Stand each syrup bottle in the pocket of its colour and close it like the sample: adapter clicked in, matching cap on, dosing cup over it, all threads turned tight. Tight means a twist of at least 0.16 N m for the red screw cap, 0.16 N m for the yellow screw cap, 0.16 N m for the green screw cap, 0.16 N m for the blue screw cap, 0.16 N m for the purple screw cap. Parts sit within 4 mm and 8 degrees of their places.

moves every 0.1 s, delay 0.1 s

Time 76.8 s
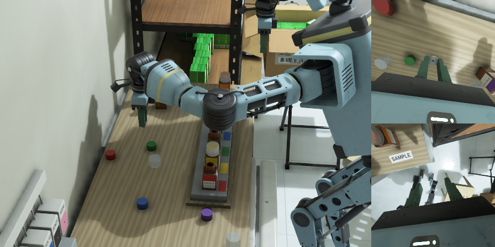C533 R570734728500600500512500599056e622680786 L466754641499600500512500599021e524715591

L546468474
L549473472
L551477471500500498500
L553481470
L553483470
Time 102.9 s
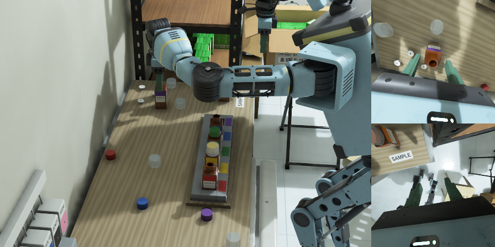C533 R570734728500600500512500599056e622680786 L476752690500600500496500400059e515711626

L500516500
L500508500
hold
hold
L500499500500500500482
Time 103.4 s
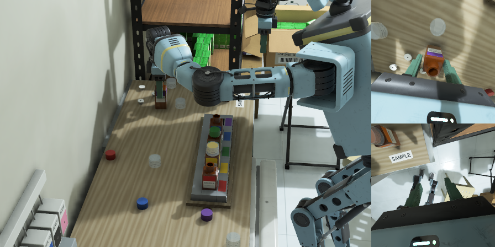C533 R570734728500600500512500599056e622680786 L476758690500600500496500400053e516715625

hold
L500500500
hold
hold
L500500500500500500495
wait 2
L501487500
L502472499500501500500e500485498
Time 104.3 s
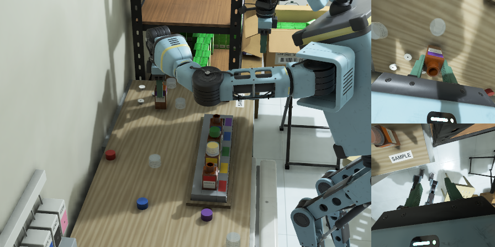C533 R570734728500600500512500599056e622680786 L476757690500600500496500400040e516715625

L506457496
L513448489500501500500e501475489
L526453480500502500500e504472473
L538467471e507477460
L546487465500501499500e510492453
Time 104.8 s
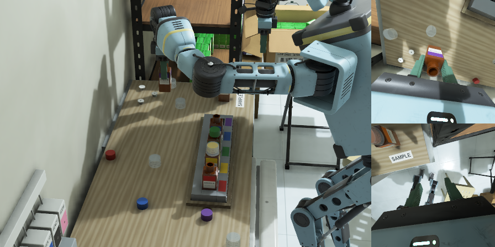C533 R570734728500600500512500599056e622680786 L485733684499600500493500400040e517701614

L550502463500502499500e513503451
L550512463e516508452
L549519463500502498500e519511454
L548523464e522509456
L545524466500501499500
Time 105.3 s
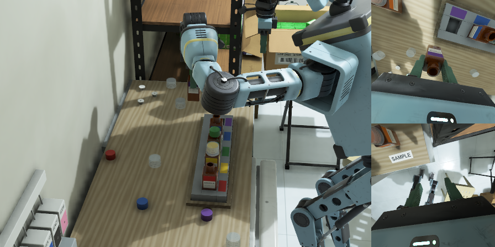C533 R570734728500600500512500599056e622680786 L508736665499600500490500400040e523704592

L537520473500501499500
L526513481500501499500
L514506491
hold
L500500500
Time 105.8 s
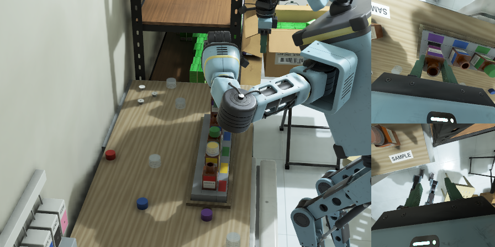C533 R570734728500600500512500599056e622680786 L525745652500600500488500401040e533706576

hold
L500501500
L501505500
L501508500500501500500
L501508500
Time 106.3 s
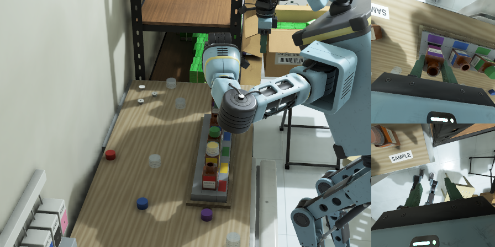C533 R570734728500600500512500599056e622680786 L525747652500600500488500401040e533707576

L501508500
L501509500
L500510500
L500512500
L500512499
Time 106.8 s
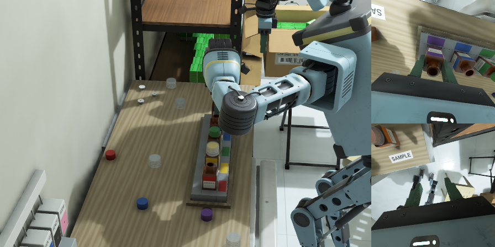C533 R570734728500600500512500599056e622680786 L525752652500600500488500401040e534708575

L500510500
L500507500
L500504500
L500501500
hold
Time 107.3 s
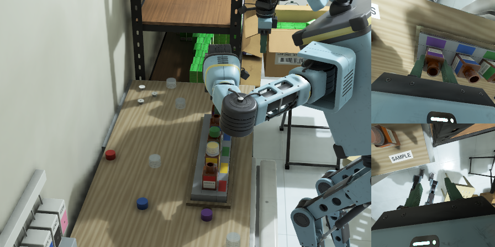C533 R570734728500600500512500599056e622680786 L525756651500600500488500401040e534709575

hold
L500500500500500500516
hold
hold
hold
L500494500
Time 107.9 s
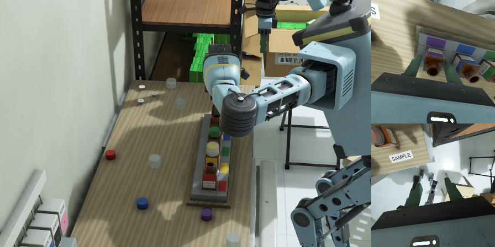C533 R570734728500600500512500599056e622680786 L525756651500600500488500401056e534709575

L500482500
L499472501500498500500
L498466503500495499500
L489471511500486498500
L476483524500472497500e480493528
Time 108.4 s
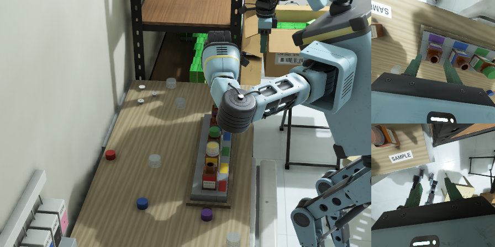C533 R570734728500600500512500599056e622680786 L524743653501600500494500400056e533707577

L465495536501462495497e477494536
L460502542502457495500e478498538
L458506543503455496500e481499538
L457509543504454496500
L457512544505454497496
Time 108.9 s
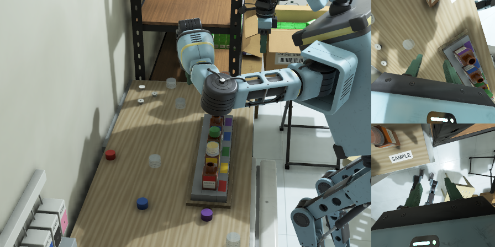C533 R570734728500600500512500599056e622680786 L502742676509599509571500430053e520705600

L456514544505455498500
L456513544506455499500e491503534
L455514544507454500500e492502536
L454515543507454502496
L454516543506454503500
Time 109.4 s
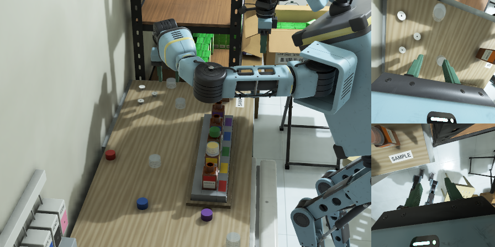C533 R570734728500600500512500599056e622680786 L481748699501598522600499501045e516706616

L455517542506455504500
L456520540506455505500
L461518533505461505500e504504550
L471515524504471504500e506502541
L482510514502482503500
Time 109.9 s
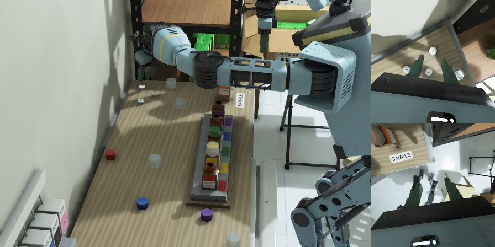C533 R570734728500600500512500599056e622680786 L459757720477595522569500573045e517710643

L492507505501492502500
hold
hold
hold
L501508500
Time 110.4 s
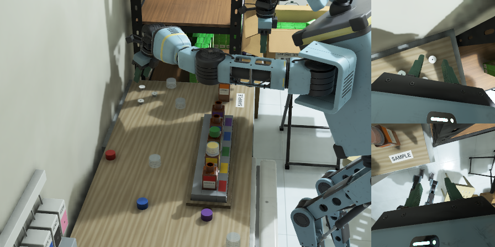C533 R570734728500600500512500599056e622680786 L456760722473594521560500580045e518710650

L503516499
L502519499
L501517500500500500493
L501512500
L500506500
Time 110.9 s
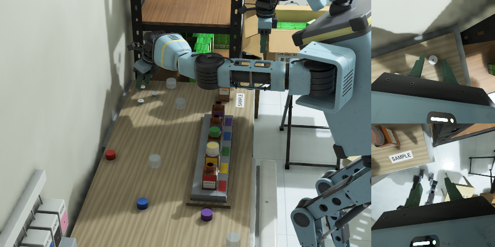C533 R570734728500600500512500599056e622680786 L457768722473594520560500580038e518714649

L500503500
hold
hold
L500500500500500500475
hold
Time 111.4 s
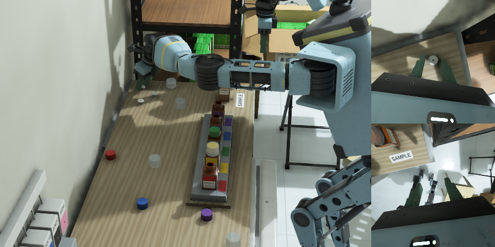C533 R570734728500600500512500599056e622680786 L457769722473594521560500580037e518715649

hold
hold
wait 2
L501487496
L504475490
L510471475
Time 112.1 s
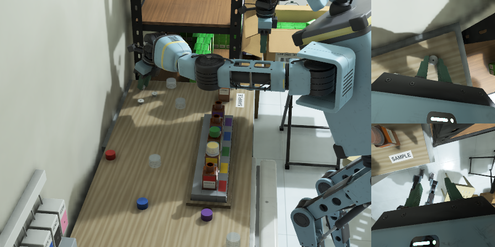C533 R570734728500600500512500599056e622680786 L457767721473594521560500580022e518714648

L516473461e493485449
L519476451e498486438
L522479445
L523483442
L524485441
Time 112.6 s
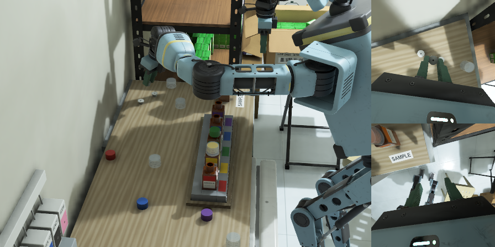C533 R570734728500600500512500599056e622680786 L465752700472594521560500580022e516708619

L524487440
L524488440
L524489440
L524490440
L524490440
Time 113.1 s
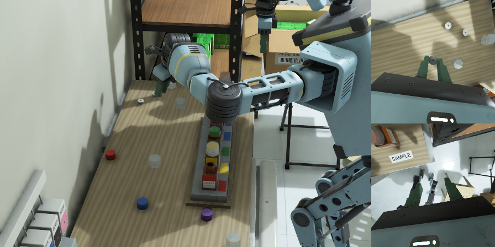C533 R570734728500600500512500599056e622680786 L478744663471594521560501580022e530707581

L524491440
L524492440
L524493439500500498500
Re500500500 L524493439e549506466
L524493440e549511471
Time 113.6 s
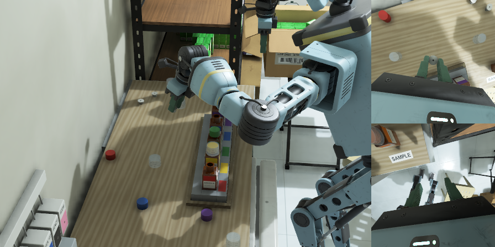C533 R570734728500600500512500599056e622680786 L491740629472594521560500580022e554708557

L524494441
L523494441
L523494440
L523495440e547509489
L523495440e543510493
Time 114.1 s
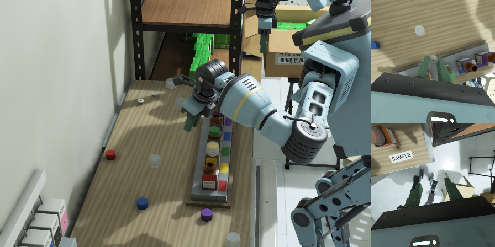C533 R570734728500600500512500599056e622680786 L502736599473594521560500580022e577712547

L523496441e539509496
L520497451e531507498
L514498463e519506500
L508500479e510502500
L503500493
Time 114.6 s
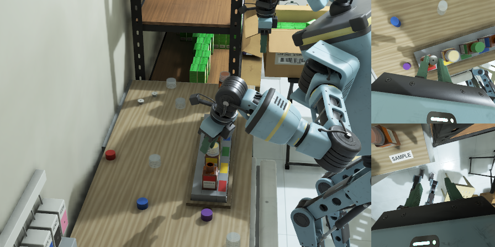C533 R570734728500600500512500599056e622680786 L513735569473594521560500580022e597717544

hold
hold
L502507497
L504514494
L504515496
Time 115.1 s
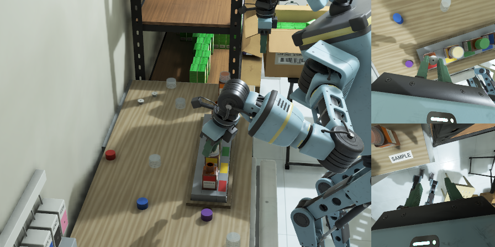C533 R570734728500600500512500599056e622680786 L514737567473594521560500580022e599718544

L502512499
L501508500
L500506500
L500506500
L500508500
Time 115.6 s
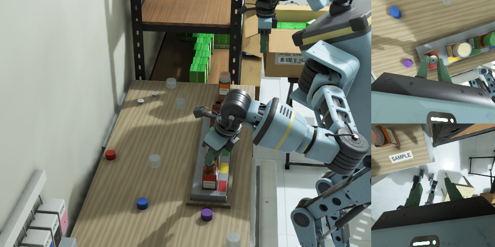C533 R570734728500600500512500599056e622680786 L515742567473594521560500580022e601719545

L500511499e502506501
L500513499
L500515500
L500516500
L500514500
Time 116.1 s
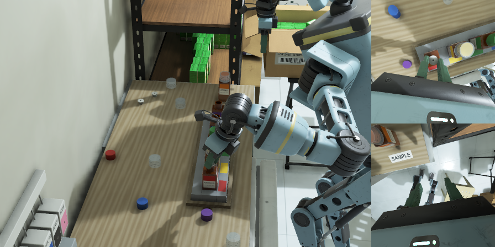C533 R571734729500600500512500599056e622680786 L515744567471593521560501580022e602721545

L500513499
L500508499
L500503499
L499502500
hold
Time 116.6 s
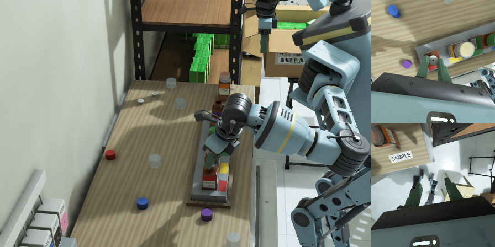C533 R570734729500600500512500599056e622680786 L515744567472594521560500580022e602720545

L500502500
hold
L500502499500500500515
hold
hold
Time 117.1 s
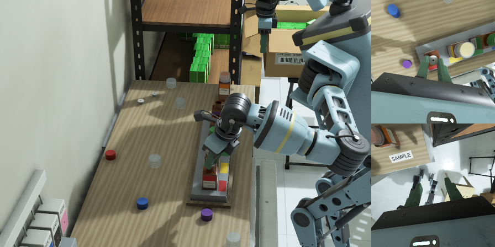C533 R570734728500600500512500599056e622680786 L515744567472594521560500580026e602720545

hold
L500498501500500499500
L497494503
L492490507499500498504
L479494517497500496500e467490499
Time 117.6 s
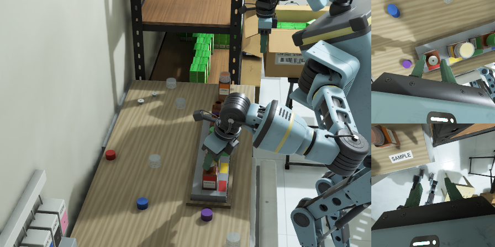C533 R570734728500600500512500599056e622680786 L514744567473594521560500580037e601719545

L466502527495500494508e452487501
L459508534494500493500e442484506
L457512536494500492508e437484512
L457514537494500492500e436489518
L457515536494500493503
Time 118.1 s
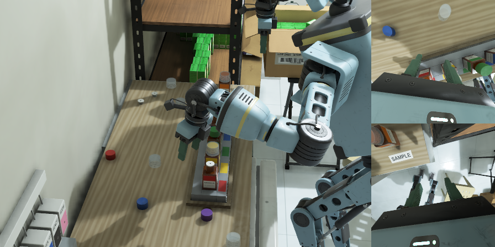C533 R570734728500600500512500599056e622680786 L497745583485598512560500580057e574712548

L458518535494500493500
L460519533494500493500
L469517526495500494500
L480514517497500496500
L490507507
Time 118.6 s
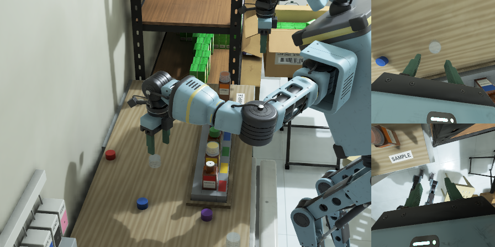C533 R570734728500600500512500599056e622680786 L475754602499600501560500580060e544708564

L497502501
hold
hold
L500511501
L501522501500500500495
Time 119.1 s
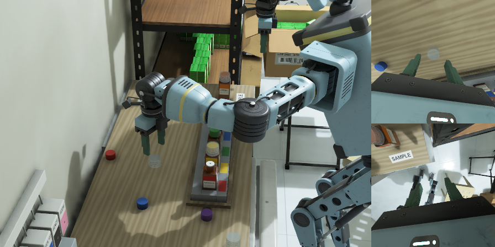C533 R570734728500600500512500599056e622680786 L473756604500600500560500580060e541708567

L501526500
L500524500500500500494
L500516500
L500508500
hold
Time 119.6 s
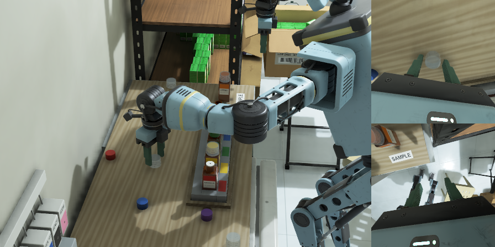C533 R570734728500600500512500599056e622680786 L473768604500600500560500580049e541710567

hold
L500500500500500500486
hold
hold
hold
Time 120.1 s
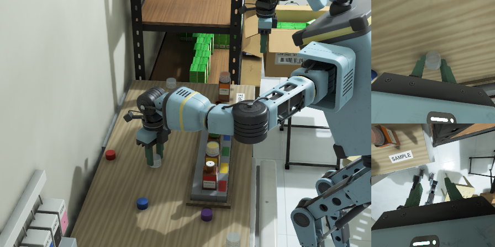C533 R570734728500600500512500599056e622680786 L473769604500600500560500580037e541710567

hold
hold
L500490500
L503477501
L512464503
L522456504
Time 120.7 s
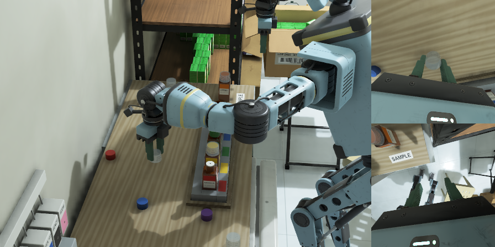C533 R570734728500600500512500599056e622680786 L475759605500600500560500580037e543709566

L532456506
L540461508
L546467509e519501485
L549472510e518504486
L551477510
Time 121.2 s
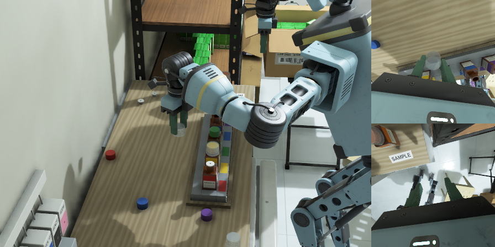C533 R570734728500600500512500599056e622680786 L495740608499600500560501580037e550708560

L550481510
L541488508
L529493506
L515498503
hold
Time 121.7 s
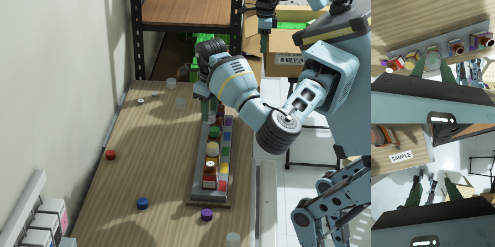C533 R570734728500600500512500599056e622680786 L517733611499600499560501580037e559709554

L500500500
hold
L501501500
L506508497
L510514494
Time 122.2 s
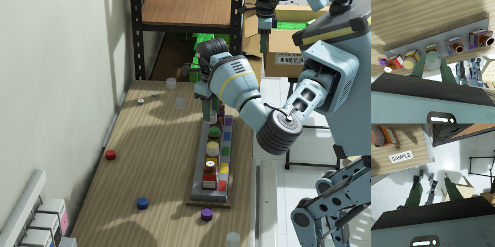C533 R570734728500600500512500599056e622680786 L517733611500600500560500580037e559709554

L508514495e516496493
L504512498
L501511500
L500511500
L500510500
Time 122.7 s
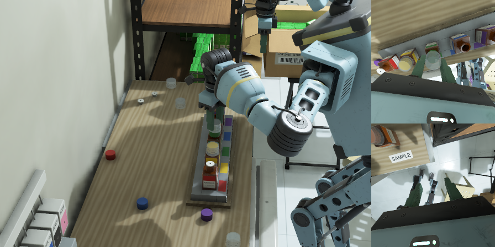C533 R570734728500600500512500599056e622680786 L520741609500600499560500580037e565708551

L500508500
L500508500
L500508500
L500507499
L500505500
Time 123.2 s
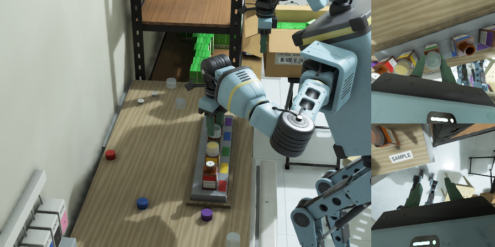C533 R570734728500600500512500599056e622680786 L520745609500600499560500580037e567708550

hold
hold
L500500500500500500515
hold
hold
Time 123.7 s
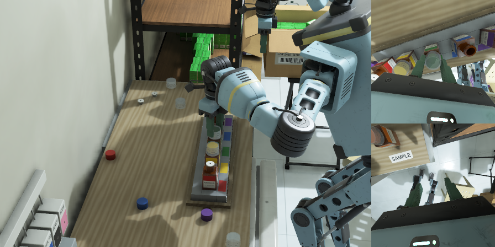C533 R570734728500600500512500599056e622680786 L520746609500600500560500580045e567708550

hold
L500499500
L500490500
L498481502
L490482512501498500500
L481488524501497501500
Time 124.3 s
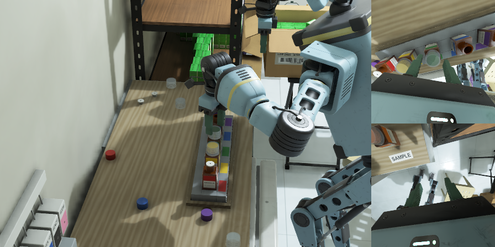C533 R570734728500600500512500599056e622680786 L520742609500600500560500580052e566708551

L472496536500497501500
L465502545500496501500
L462506549501496501500
L462508549501496502497
L462509549501496502500
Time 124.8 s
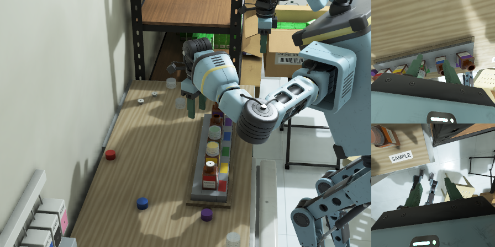C533 R570734728500600500512500599056e622680786 L503740633499600501554500584052e538707570

L462510549501496502496e463502544
L462511548501496502500e468501545
L462511548501496503500e471502548
L462513548501496503500e475502549
L462514548501496502500
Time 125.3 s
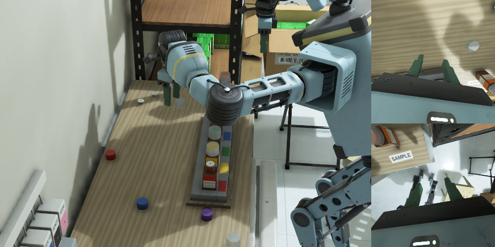C533 R570734728500600500512500599056e622680786 L485745658497600502548500588048e524708591

L462514547501496502497
L462516546500496503500
L464516544500496503500
L466516542501496503500
L472515533501497502500
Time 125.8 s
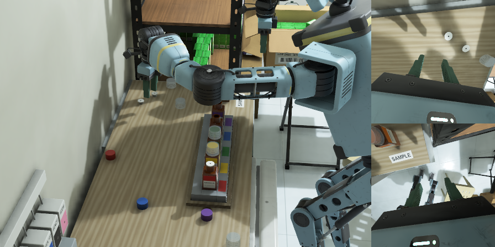C533 R570734728500600500512500599056e622680786 L465754685494600503541500591045e515711623

L479514524500498502500
L487509513
hold
hold
hold
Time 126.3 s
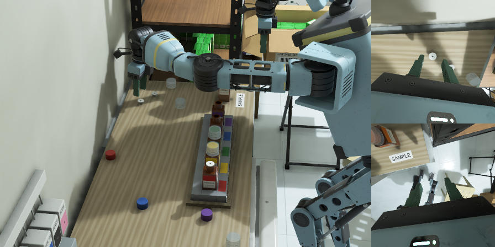C533 R570734728500600500512500599056e622680786 L457760697492600503538500593045e517712642

L501508500
L502516500
L502519499e500506496
L500517499501499500494
L500513499
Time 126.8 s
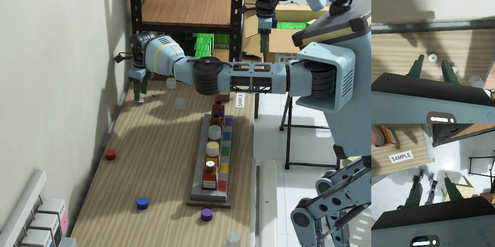C533 R570734728500600500512500599056e622680786 L457766696492600503538500593045e516715640

L500508500500500500500
hold
hold
L500500500500500500474
hold
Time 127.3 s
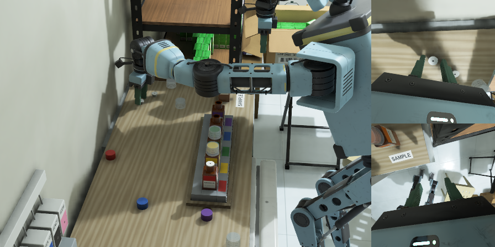C533 R570734728500600500512500599056e622680786 L457769696492600503537500593039e517716640

hold
hold
hold
hold
L502489499
L505476497
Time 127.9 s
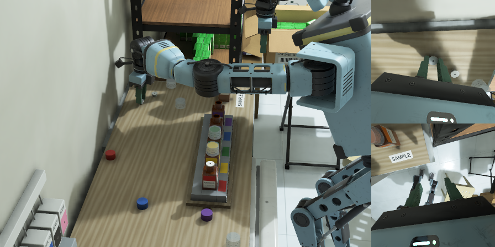C533 R570734728500600500512500599056e622680786 L457767696492600503537500593021e516715639

L515466490
L527463483
L537465476e500488453
L544470473e504491450
L547476471e507493452
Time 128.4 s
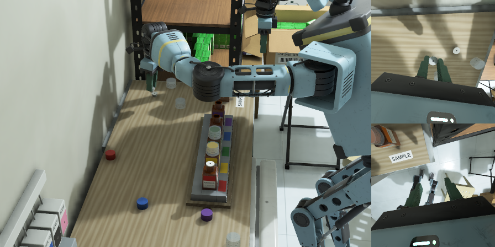C533 R570734728500600500512500599056e622680786 L470750687491600503537500593021e515710624

L548479470
L549481469500500498500
L550484469
L551486469
L551487469
